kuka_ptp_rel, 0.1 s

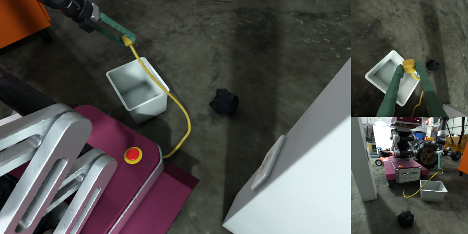R joints -49 98 -21 82 61 -18 -40, 556 175 315, 54 -25 -81, 39 -77 50, 30. Torso joints 19. Camera 133 -323 798, 43 32 -84, 55 -84 -4

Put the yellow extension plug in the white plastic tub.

PTP_REL {A1 1.90, A2 -0.26, A3 2.01, A4 -0.40, A5 -2.98, A6 -1.07, A7 -0.90}
GRIP(0.0)
